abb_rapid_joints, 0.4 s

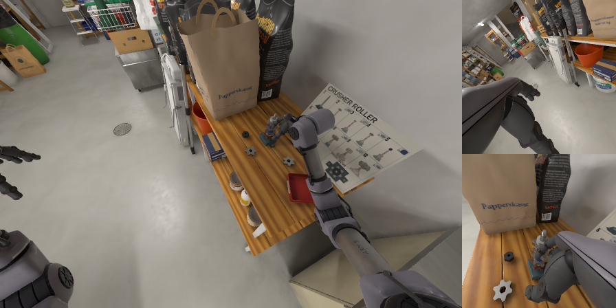R joints 26 27 106 25 -90 52, 594 -381 154, 21 42 -88, 82 -57 -8, 34, tips 15 13 124, 24 80 125, 5 43 74, -11 40 66, -27 38 59. L joints 54 27 96 28 -113 3, 592 425 310, 0 0 -100, -100 0 0, 96, tips 15 12 123, 26 -105 124, 5 -106 125, -16 -106 122, -40 -102 103. Torso joints 801. Base. Camera 226 -25 682, 52 -20 -83, -36 -93 0
T_ROB_R: MoveAbsJ [26.5,26.6,106.0,25.4,-89.8,51.9], vmax, fine, tool0;
T_ROB_R: g_MoveTo 34.2;
T_ROB_R: Set_thumb [15.0,12.5,124.4];
T_ROB_R: Set_index [23.5,80.3,125.5];
T_ROB_R: Set_middle [5.0,43.2,73.9];
T_ROB_R: Set_ring [-11.3,40.2,65.9];
T_ROB_R: Set_little [-27.0,37.5,59.4];
T_ROB_L: MoveAbsJ [54.4,26.9,96.2,28.0,-112.9,3.1], vmax, fine, tool0;
T_ROB_L: g_MoveTo 96.0;
T_ROB_L: Set_thumb [15.0,12.0,123.1];
T_ROB_L: Set_index [25.9,-105.4,124.4];
T_ROB_L: Set_middle [5.0,-106.2,125.3];
T_ROB_L: Set_ring [-16.1,-106.3,121.7];
T_ROB_L: Set_little [-39.7,-102.0,103.2];
Set_torso [801.0];
Set_base [0.0,0.0,0.0];

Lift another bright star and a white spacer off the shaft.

T_ROB_R: MoveAbsJ [35.4,32.5,98.0,32.2,-91.1,49.1], vmax, fine, tool0;
T_ROB_R: g_MoveTo 34.4;
T_ROB_R: Set_thumb [15.1,13.0,124.4];
T_ROB_R: Set_index [23.6,80.1,125.5];
T_ROB_R: Set_middle [5.0,43.2,74.2];
T_ROB_R: Set_ring [-11.4,40.4,66.1];
T_ROB_R: Set_little [-27.0,37.5,59.6];
T_ROB_L: MoveAbsJ [54.5,26.9,96.2,27.9,-112.9,3.0], vmax, fine, tool0;
Set_base [0.1,0.1,0.0];
